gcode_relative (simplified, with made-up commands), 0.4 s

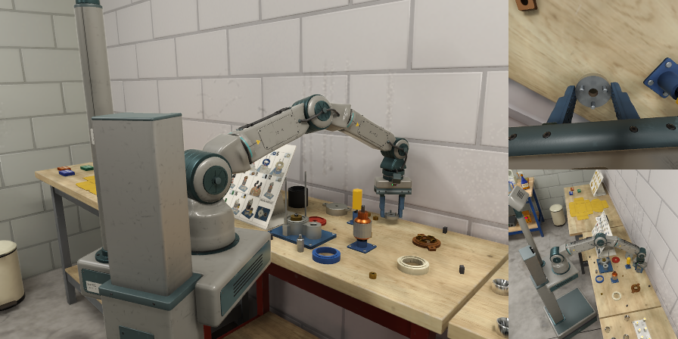R 634 -383 38, 0 0 -100, -28 96 0, 47. Base. Camera -725 -473 500, 89 39 -22, 39 -92 -3

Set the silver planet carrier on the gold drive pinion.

G91 G1 X-11.3 Y17.3 Z85.3 A0.0 B0.0 C0.0 S36.5
